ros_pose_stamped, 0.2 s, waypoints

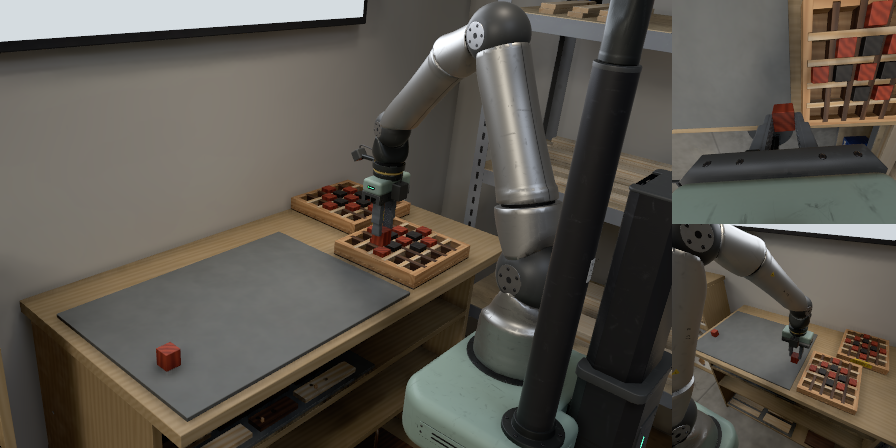R 454 -146 942, 0 1 -100, 4 -100 -1, 30. Camera -338 930 1530, 60 -69 -40, -74 -67 6
pose: {position: {x: 0.4535, y: -0.1464, z: 0.9419}, orientation: {x: -1.000, y: -0.020, z: 0.001, w: 0.003}}
gripper: {position: 0.0297}

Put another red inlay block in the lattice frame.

pose: {position: {x: 0.4563, y: -0.1997, z: 0.9349}, orientation: {x: -1.000, y: -0.018, z: 0.001, w: 0.001}}
gripper: {position: 0.0001}
